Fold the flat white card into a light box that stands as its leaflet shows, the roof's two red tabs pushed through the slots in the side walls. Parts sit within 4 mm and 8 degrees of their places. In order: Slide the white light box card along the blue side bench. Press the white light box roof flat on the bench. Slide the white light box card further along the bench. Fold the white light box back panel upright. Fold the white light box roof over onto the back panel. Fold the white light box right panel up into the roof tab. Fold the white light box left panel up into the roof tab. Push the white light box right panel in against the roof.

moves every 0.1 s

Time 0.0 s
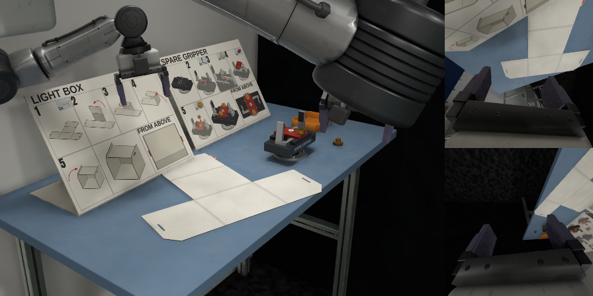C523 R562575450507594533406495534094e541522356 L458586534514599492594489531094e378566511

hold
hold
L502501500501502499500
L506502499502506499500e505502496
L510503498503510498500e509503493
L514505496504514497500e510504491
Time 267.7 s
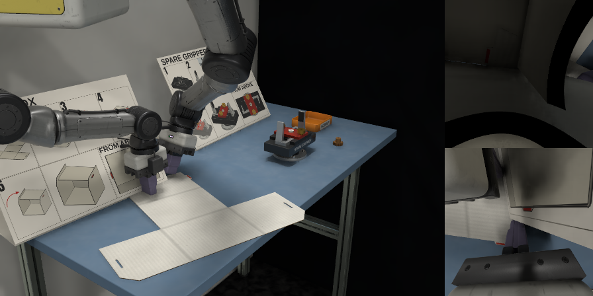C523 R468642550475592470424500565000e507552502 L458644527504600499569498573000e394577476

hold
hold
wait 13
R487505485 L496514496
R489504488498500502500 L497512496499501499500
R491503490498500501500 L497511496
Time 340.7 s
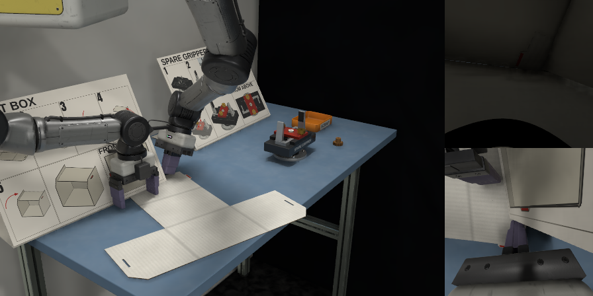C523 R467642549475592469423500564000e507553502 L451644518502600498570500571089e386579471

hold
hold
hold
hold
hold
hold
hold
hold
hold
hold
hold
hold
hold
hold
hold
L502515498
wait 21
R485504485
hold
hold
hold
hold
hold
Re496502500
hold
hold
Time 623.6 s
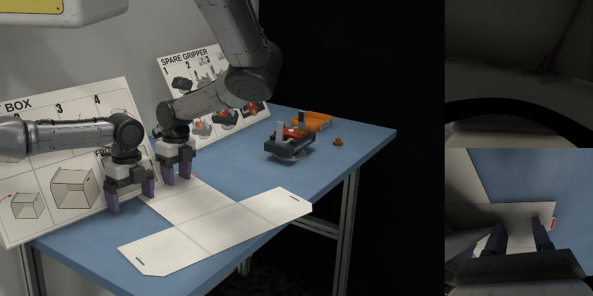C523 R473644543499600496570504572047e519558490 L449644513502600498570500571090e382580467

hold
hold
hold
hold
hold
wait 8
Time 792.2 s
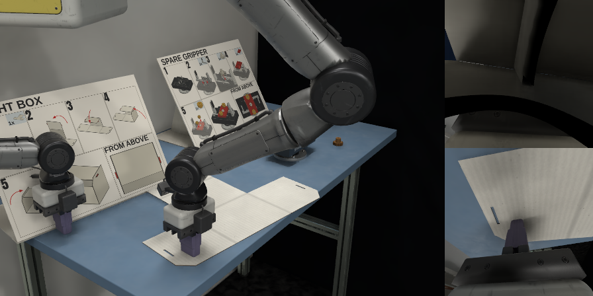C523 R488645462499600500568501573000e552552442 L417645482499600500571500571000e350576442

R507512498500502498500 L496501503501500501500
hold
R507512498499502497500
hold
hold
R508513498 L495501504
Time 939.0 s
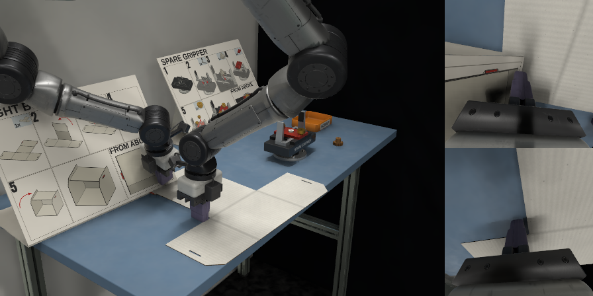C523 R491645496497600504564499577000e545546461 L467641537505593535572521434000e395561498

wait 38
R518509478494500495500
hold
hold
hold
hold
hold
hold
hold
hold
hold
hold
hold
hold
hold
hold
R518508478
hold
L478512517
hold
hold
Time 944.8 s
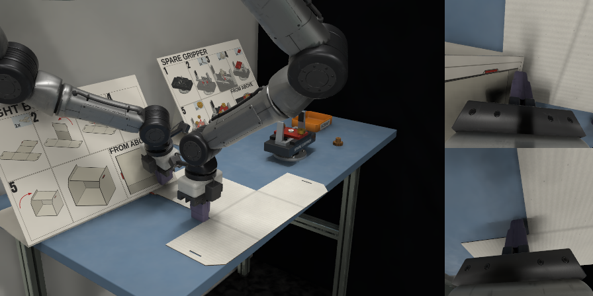C523 R491645496496600504563499577000e546546460 L467641537505593535572521434000e395561498

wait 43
R518508478494502494500
hold
hold
hold
hold
R518507478
L477512517
hold
hold
hold
hold
hold
hold
hold
hold
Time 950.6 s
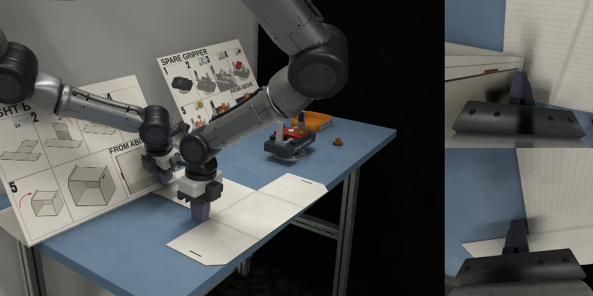C523 R491645496496600504564499577000e546546460 L467641537506593535572521434000e394561498

hold
hold
hold
hold
hold
hold
hold
hold
hold
hold
hold
hold
hold
hold
hold
hold
hold
hold
hold
hold
hold
hold
hold
R518507478
hold
hold
hold
hold
hold
hold
hold
hold
hold
hold
hold
hold
hold
hold
hold
hold
hold
hold
hold
R518508478
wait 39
R518507478
hold
hold
hold
hold
hold
hold
hold
hold
hold
hold
hold
hold
hold
hold
hold
hold
hold
hold
hold
hold
hold
hold
hold
hold
hold
hold
hold
R518507477
hold
hold
R518507478493500494500
hold
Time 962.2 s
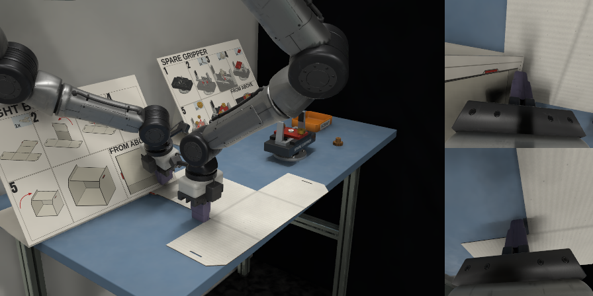C523 R491645496496600504564499577000e546546460 L467641537506593535572521434000e394561498

hold
hold
hold
R518507478
hold
hold
hold
hold
hold
hold
hold
hold
hold
hold
hold
hold
hold
hold
hold
R518508478
L477513517
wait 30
R518508478494502495500
hold
R518508478494501494500
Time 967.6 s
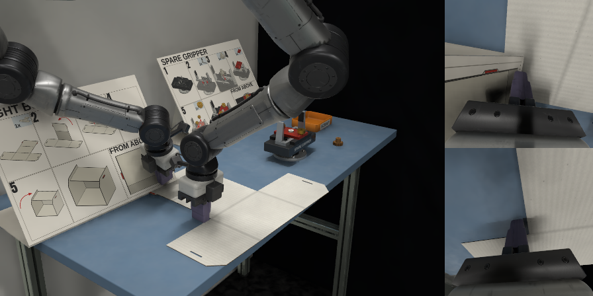C523 R492645496496600504564499577000e546546460 L467641537505593535572521434000e394561498

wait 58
R518508478
hold
hold
hold
hold
hold
hold
hold
hold
L477512516
hold
hold
hold
R517508478
hold
hold
hold
hold
hold
hold
hold
hold
hold
hold
hold
hold
hold
hold
hold
hold
hold
hold
hold
hold
hold
hold
hold
hold
hold
hold
hold
hold
hold
R517508478
hold
hold
hold
hold
hold
hold
hold
hold
hold
hold
hold
R518508478
L477512517
hold
hold
hold
hold
hold
hold
hold
hold
hold
hold
hold
hold
hold
hold
hold
hold
hold
hold
hold
hold
R518508477
hold
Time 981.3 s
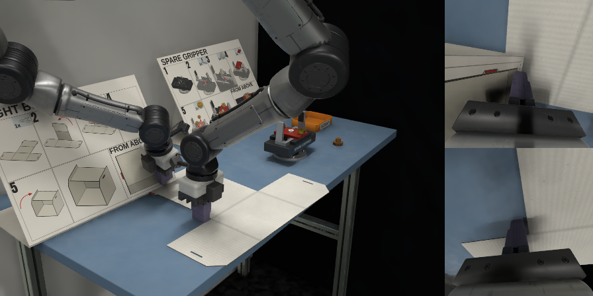C523 R492645495496600504564499577000e546546460 L467641537506593535572521434000e394561498

hold
hold
hold
hold
hold
hold
hold
hold
hold
hold
hold
hold
hold
hold
hold
hold
hold
hold
hold
hold
hold
hold
L477513517
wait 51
R517509478
hold
hold
hold
hold
hold
hold
hold
hold
hold
hold
hold
hold
hold
hold
hold
hold
hold
hold
hold
hold
hold
hold
hold
hold
hold
hold
hold
hold
hold
hold
hold
hold
hold
hold
hold
hold
hold
hold
hold
hold
hold
hold
hold
hold
hold
hold
hold
hold
hold
L477512516
hold
hold
hold
hold
hold
R517508478
hold
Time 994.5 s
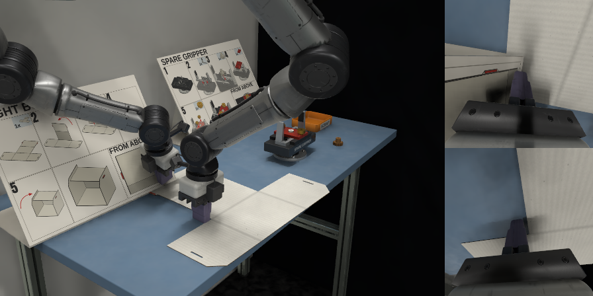C523 R492645495497600504564499577000e546546460 L467641538505593535572521434000e394561498

hold
hold
hold
hold
hold
hold
hold
hold
hold
hold
hold
hold
hold
hold
hold
hold
hold
hold
hold
hold
hold
hold
hold
hold
hold
hold
hold
hold
hold
R517508478
hold
hold
hold
hold
hold
hold
hold
L477512517
R518509478
hold
hold
hold
hold
R518509477
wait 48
R518508477
hold
hold
hold
hold
hold
hold
hold
L477513517
hold
hold
hold
hold
hold
hold
hold
hold
hold
hold
hold
hold
hold
hold
hold
hold
hold
hold
hold
hold
hold
hold
hold
hold
hold
hold
hold
hold
hold
hold
hold
hold
hold
hold
hold
hold
hold
L477512517
hold
hold
hold
hold
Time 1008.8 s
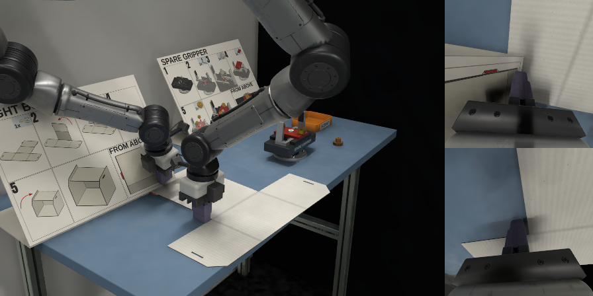C523 R492645495496600504564499577000e546546459 L466641538505593535572521434000e394561499

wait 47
R517509477
hold
hold
hold
hold
hold
hold
hold
hold
hold
hold
hold
hold
hold
hold
hold
hold
hold
hold
hold
hold
hold
hold
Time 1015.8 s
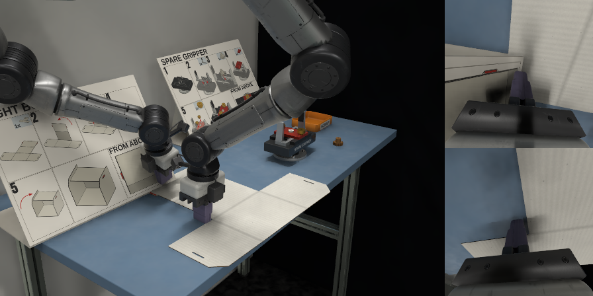C523 R493645495497600504564499577000e546546459 L466641538505593535572521434000e394561499

hold
hold
hold
hold
R516509477494500495500
hold
hold
hold
hold
hold
hold
hold
hold
L477512517
hold
hold
hold
hold
hold
hold
hold
hold
hold
hold
hold
hold
hold
R517508477
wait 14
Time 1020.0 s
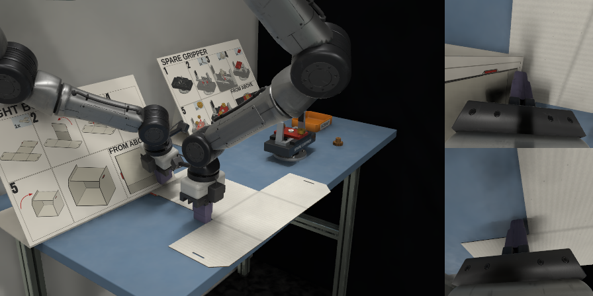C523 R493645495496600504563499577000e547546459 L466641538505593535572521434000e394561499

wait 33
L477512517
hold
hold
hold
hold
hold
hold
R517509477
hold
hold
hold
hold
hold
hold
hold
hold
hold
hold
hold
hold
hold
hold
hold
hold
hold
hold
hold
hold
hold
hold
hold
L477513517
hold
hold
hold
hold
hold
hold
hold
hold
hold
hold
hold
hold
hold
L477512517
hold
hold
hold
hold
hold
hold
hold
hold
hold
hold
hold
hold
R516508478494502494500
hold
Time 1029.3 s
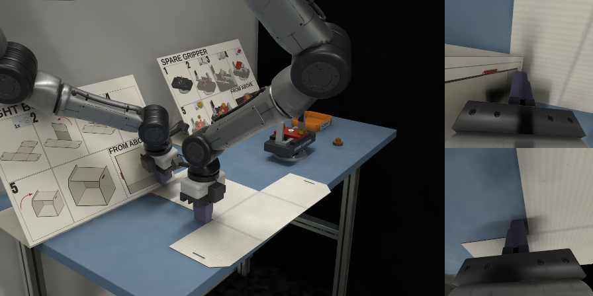C523 R493645494497600504564499577000e547546459 L466641538505593535572521434000e394561499

R516508478494501495500
hold
hold
hold
hold
hold
hold
hold
hold
hold
hold
hold
hold
hold
hold
hold
hold
hold
hold
hold
hold
L477512517
hold
hold
hold
hold
hold
R516508478
hold
hold
hold
hold
hold
hold
hold
hold
hold
hold
hold
hold
hold
hold
hold
hold
hold
hold
hold
R516509478
hold
L477512517
hold
hold
hold
hold
hold
hold
hold
hold
hold
hold
hold
hold
R516508477
hold
hold
hold
hold
hold
hold
hold
hold
hold
hold
hold
hold
hold
L477512517
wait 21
R516509477
hold
hold
hold
hold
R516509477494500495500
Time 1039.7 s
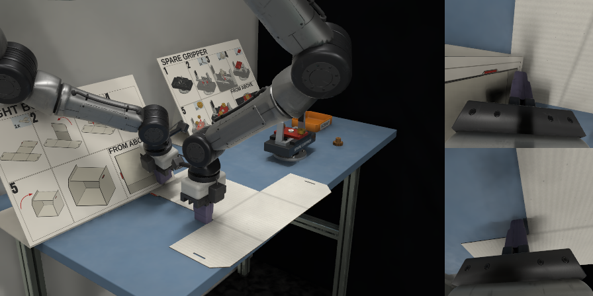C523 R493645494497600504564499577000e547546459 L466641538505593535572521434000e394561499

hold
hold
hold
hold
hold
hold
hold
hold
L477512517
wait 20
R516508477
hold
hold
hold
hold
L477512517
hold
hold
hold
hold
hold
hold
hold
hold
hold
hold
hold
hold
hold
hold
hold
hold
hold
hold
R516508478
hold
hold
hold
hold
hold
hold
hold
hold
hold
hold
hold
hold
hold
hold
hold
hold
R516508478
L477512517
hold
hold
hold
hold
hold
hold
hold
hold
hold
hold
hold
hold
hold
hold
hold
hold
hold
hold
hold
R516508478
hold
hold
hold
hold
hold
hold
hold
hold
hold
hold
hold
hold
hold
hold
hold
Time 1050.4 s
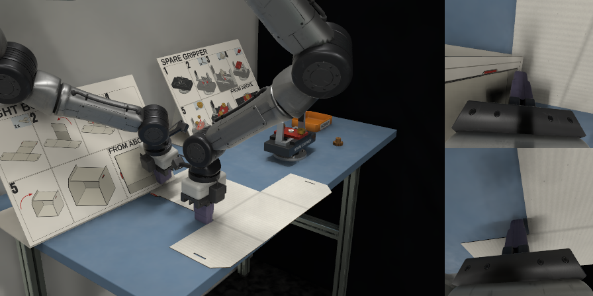C523 R493645494496600504563499578000e547546459 L466641538505593535572521434000e394561499

hold
hold
hold
hold
R516508478
hold
L477512517
hold
hold
hold
hold
hold
hold
hold
hold
hold
hold
hold
hold
hold
hold
L477511517
hold
hold
hold
hold
hold
hold
hold
hold
hold
hold
hold
hold
hold
hold
hold
hold
R516508478494502495500
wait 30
R516508478
L477511517
hold
hold
hold
hold
hold
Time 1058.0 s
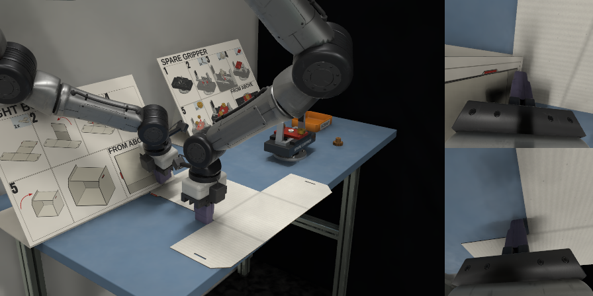C523 R493645494496600504564499577000e547545458 L466641538506593535572521434000e394561499

hold
hold
hold
hold
R516507478
hold
hold
hold
hold
hold
hold
hold
hold
hold
hold
hold
hold
hold
hold
R516507478494500494500
hold
hold
hold
hold
hold
hold
hold
hold
hold
hold
hold
hold
hold
R516507478
hold
hold
hold
hold
hold
hold
L477511518
hold
hold
hold
R516508478
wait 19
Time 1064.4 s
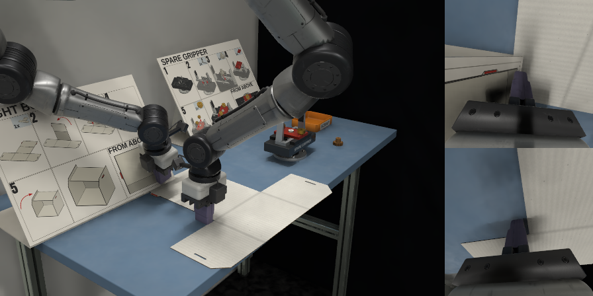C523 R494645494497600504563499578000e547545458 L466641538505593535572521434000e393561499

hold
hold
hold
hold
hold
hold
hold
hold
hold
hold
hold
hold
R516508478
hold
hold
hold
hold
hold
hold
hold
hold
hold
hold
hold
hold
hold
hold
hold
R516507478
hold
hold
hold
hold
hold
hold
hold
hold
hold
hold
hold
hold
hold
hold
hold
hold
R516507478
hold
hold
hold
hold
hold
hold
L477512518
hold
hold
hold
hold
hold
hold
hold
hold
hold
hold
R516507478
hold
hold
hold
hold
hold
hold
hold
hold
hold
hold
hold
L477511517
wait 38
R516508478494502495500
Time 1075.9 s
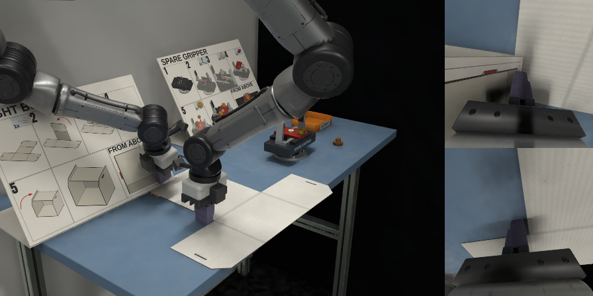C523 R494645493497600504563499577000e547545458 L466641539505593535572521434000e393561499

hold
hold
hold
hold
hold
hold
hold
hold
R516507478
hold
hold
hold
hold
hold
hold
hold
hold
hold
hold
hold
L477511517
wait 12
R516507478
R516507478494500495500
hold
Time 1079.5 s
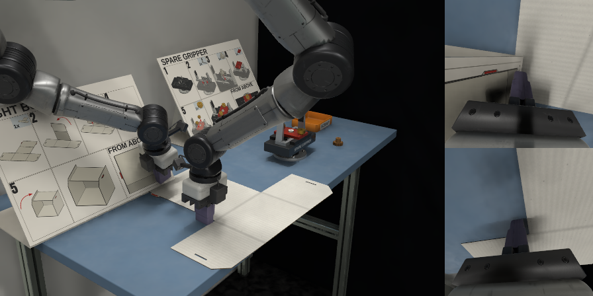C523 R494645493497600505563499577000e547545458 L466641539506593535572521434000e393561499

hold
hold
hold
hold
hold
hold
hold
hold
hold
hold
hold
hold
hold
hold
hold
L477511518
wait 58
R516508479
hold
hold
hold
hold
hold
hold
hold
hold
hold
hold
hold
hold
hold
hold
hold
hold
hold
hold
hold
hold
hold
hold
hold
hold
hold
hold
hold
hold
hold
hold
hold
hold
hold
hold
R516508478
hold
hold
hold
hold
hold
hold
hold
hold
R516508479
hold
R515508480 L478511516
hold
hold
R514507481494501495500 L479511516
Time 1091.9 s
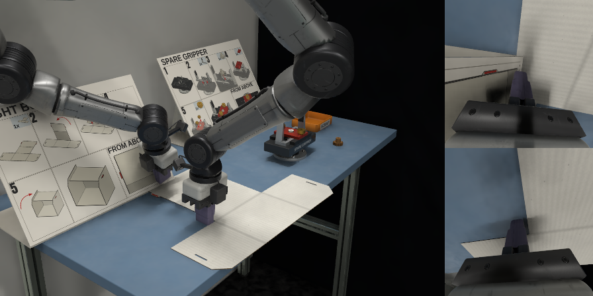C523 R494645493497600504563499577000e547545458 L465641539505593535572521434000e393561499

L479511515
hold
R514507482
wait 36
R514507481
hold
hold
R514507481495502495500
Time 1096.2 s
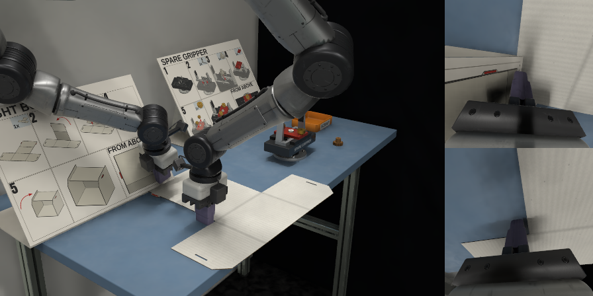C523 R494645493497600503564499577000e547545458 L465641539505593536572521434000e393561499

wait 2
R513507482
hold
R513507483 L480511514
R512507483495500496500
R512507484 L480510513
L481510513
R511507485
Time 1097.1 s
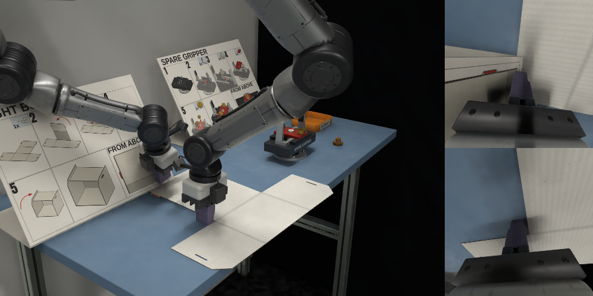C523 R494645493498600503564499577000e547546458 L465641539505593536572522434000e393561499

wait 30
R511507485496500496500
hold
hold
hold
hold
hold
hold
hold
hold
hold
hold
hold
L482510512
hold
R510507486
L482509511
R510506487
R509506487
L483509510
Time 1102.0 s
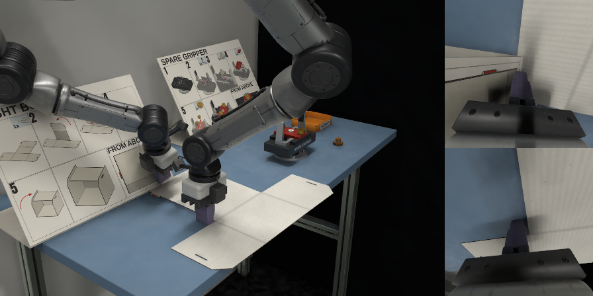C523 R494645493499600502563499577000e547546459 L465641539504593537572523434000e393561499

R509506488
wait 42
R508506488
L484508510
R508506489 L484508509
hold
R507506490
hold
L485508509
hold
hold
hold
hold
hold
hold
hold
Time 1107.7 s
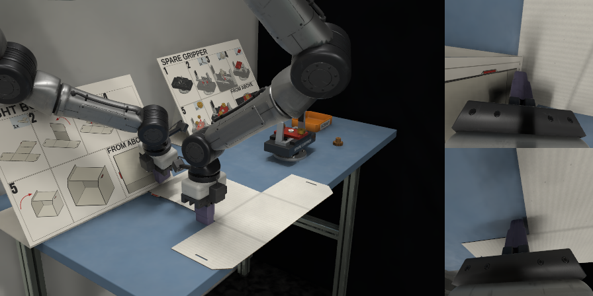C523 R494645493500600501564500577000e546546459 L465641539504593537572524434000e394561499

hold
hold
hold
hold
hold
hold
hold
hold
hold
hold
hold
hold
hold
hold
hold
hold
hold
hold
hold
hold
hold
hold
hold
hold
R507506490498500498500
hold
hold
hold
hold
hold
hold
hold
hold
hold
L485507508
hold
R506506491
L486507508
hold
R506506492 L486507507
hold
R505506492498500498500
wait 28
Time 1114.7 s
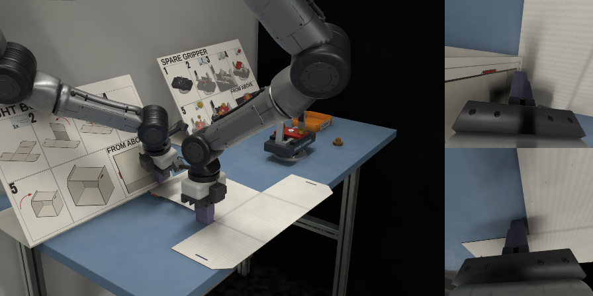C523 R494645493500600501563500578000e546546459 L465640539503593538572524434000e393561499

hold
hold
hold
hold
hold
hold
hold
hold
hold
hold
hold
hold
hold
L487506507
R505505492
hold
R505505493
R505505493498500498500 L487506506
hold
hold
hold
hold
hold
hold
hold
hold
hold
hold
R504505493
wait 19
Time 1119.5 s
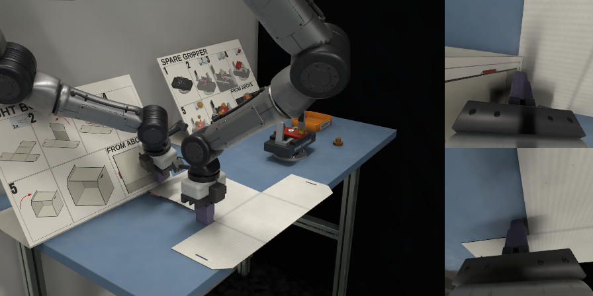C523 R494645493500600500563500578000e546546460 L465640539503592538572524434000e393561499

hold
hold
hold
hold
hold
hold
hold
hold
hold
hold
hold
hold
hold
hold
hold
hold
hold
hold
hold
hold
hold
L488505506
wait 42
R505504493
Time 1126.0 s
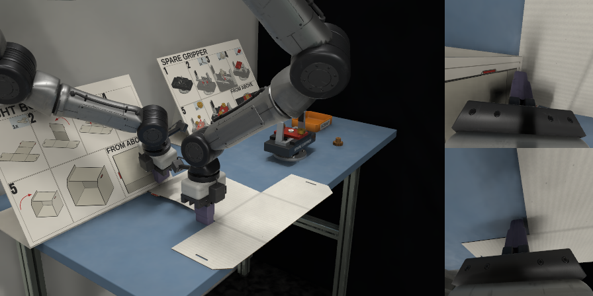C523 R494645493500600500563500578000e546546460 L465640539503592538572524434000e393561499

hold
hold
hold
L488506506
hold
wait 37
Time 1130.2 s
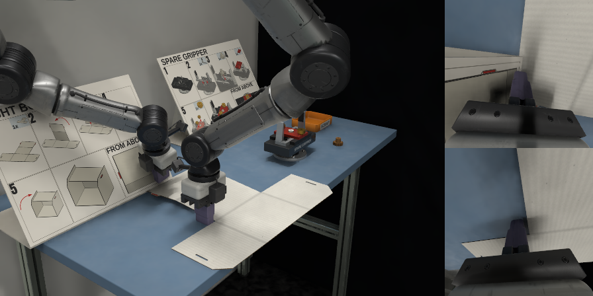C523 R494645493500600500563500578000e546546459 L464640539503592538571524435000e393561499

hold
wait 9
L489505506
hold
hold
R504505494499499499500
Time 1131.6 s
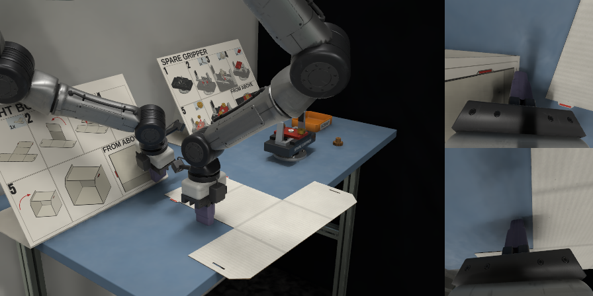C523 R494645493501600500563500578000e547546459 L462641541501592539571526435000e392561499

hold
hold
hold
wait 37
R504502493 L497502499e499497503
R504496493e499492501 L497496499e499491503
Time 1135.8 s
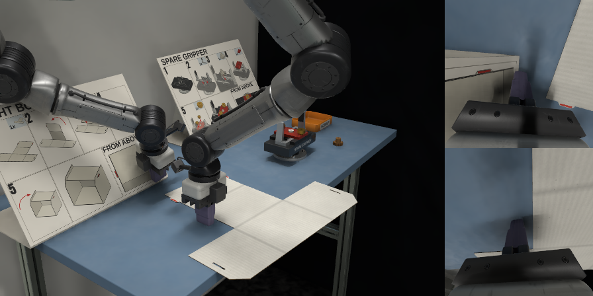C523 R494645492500600500562500578000e547545459 L462641541501592539571527435000e392561500

R502487496e499484502 L498487499e500483501
R499478502e500478502 L500478500e499479500
R500473502e502477500 L501473501e497479501
R500476500e502478500 L500476500e498480501
R500480499e500480500 L500480500e500480500
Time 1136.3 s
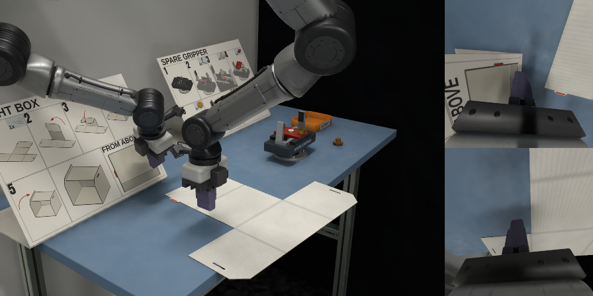C523 R495634491501600499562500578000e548534459 L462629541501592539571527435000e391551501

R500481500e499481500 L500481500e501480500
R500482500e499481500 L500482500e501480499
R501488500e496483501 L500487500e504479499
R500495500 Le504488499
hold
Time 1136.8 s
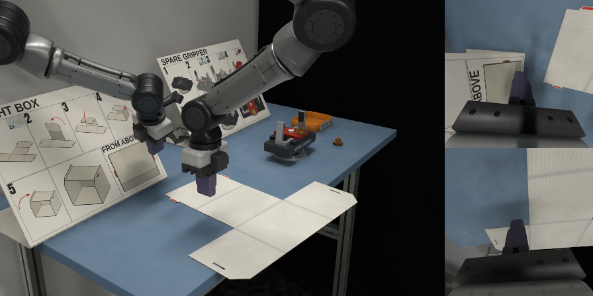C523 R495626491501600499562500578000e546525460 L461622541501592539571527435000e393541500

hold
L500499500
hold
R501500501500500500540 L500500499500499499500
R504499503501500501540 L498500492500496498500
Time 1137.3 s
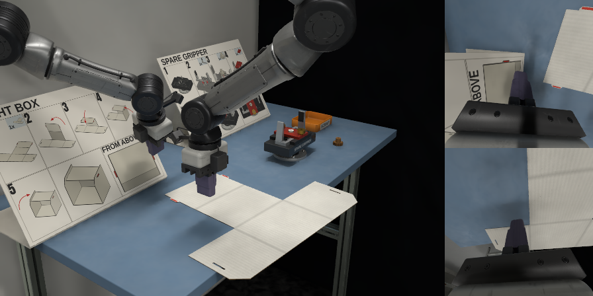C523 R495626491501600499562500578000e547526460 L462622541501592539572526435000e392541500

R508497505502501503540 L495501484499492496500
R511495506503501504540 L494502476499489494500
R513494508503501504540 L492502472499486493500
R516493511504501505540 L491502469498485492500
R518492513505501506540 L491502468498484491500
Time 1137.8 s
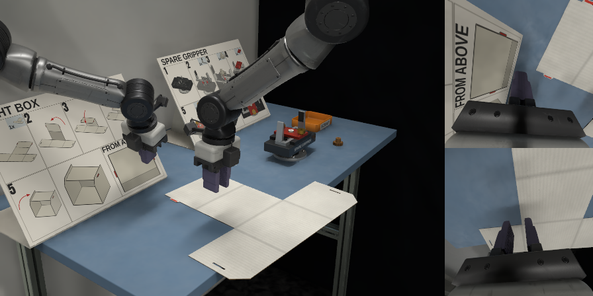C523 R502624495494600505564500577028e552521458 L458622527504593537586516452000e384546490

R520492513506502506532 L491502468499484491500
R521491513506502507500 L491502467499484491500e484507474
R520491513506501507500 L491502467498484491500e484506474
R520492514505501506500 L492502468498484491500e486506472
R518493511505502505500 L491502467499484491500e486505470
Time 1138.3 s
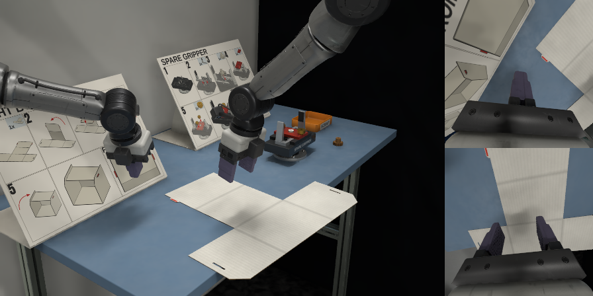C523 R513619503482597515566500575060e559514456 L453623509508593536598498481000e375550475

R515493509504501505500 L491501467499484492500e487503469
R512495508503501505500 L491501467498484492500e488502469
R511496508503501503500 L491502468498484491500e488501468
R508496505503501502500 L491502468499484491500e488499468
R505497503502500502500 L490502467499484491500e489498468
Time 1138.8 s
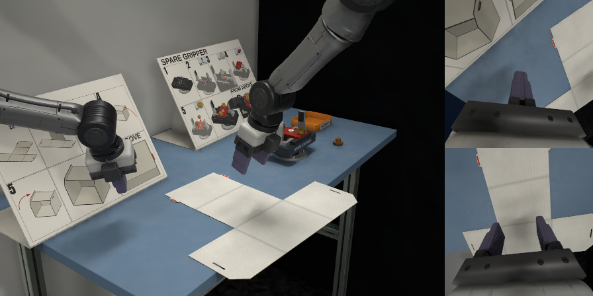C523 R519616507476594522567500574060e562509456 L448624491512592537598482512000e368551458

R503499502 L489502467498484491500e488496468
R501500501 L487502467498484491500e487495468
L482503466499484491500e483493467
L475504465499484492500e479491467
L467505466499484492500e474488468
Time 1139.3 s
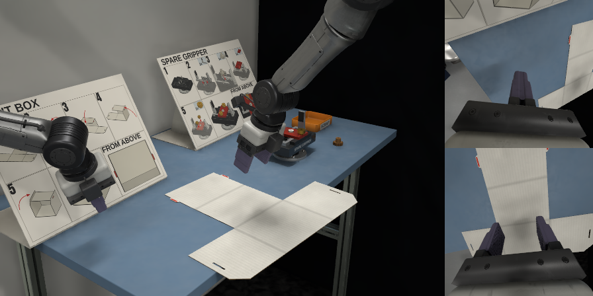C523 R520616508475594523567500574060e562509456 L441625475516591538586468539000e360548440

L463506465498484491500e471486469
L460506465498484491500e470484470
L460505466499485492500e472482472
L459506468499485492500e474481475
L458506474499486492500e474482480
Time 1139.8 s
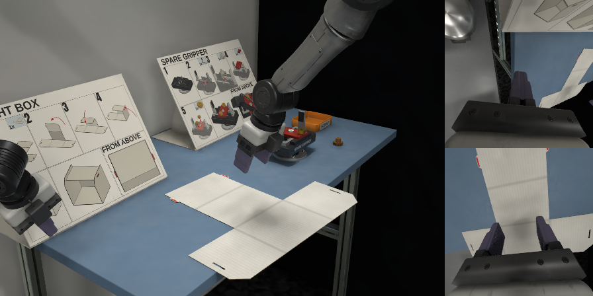C523 R520616508475594523567500574060e562508456 L418628454519589541562456565000e344539424

L454507491499489494500e471485492
L454507509499493497500e473487498
L460506523500497499500e479491501
L470505526e486495503
L484503523e495499503
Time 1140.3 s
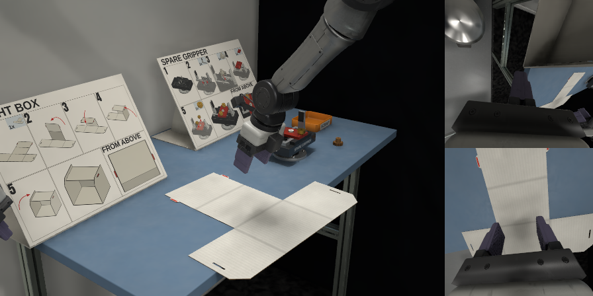C523 R520616508475594523567500574060e562509456 L396632458520588543552454572000e332533422

L496501519e500502504
L502500511
L502500504
hold
hold
